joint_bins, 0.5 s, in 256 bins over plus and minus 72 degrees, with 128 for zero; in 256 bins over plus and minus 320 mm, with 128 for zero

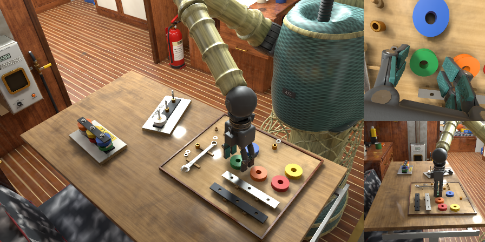R joints 132 12 57 110 -53 -61 76, 601 109 887, 0 -1 -100, 2 100 -1, 64. Torso joints 454. Camera 1129 587 1653, -43 -63 -64, -78 62 -9

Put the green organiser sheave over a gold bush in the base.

126 128 128 128 126 129 129 147 128
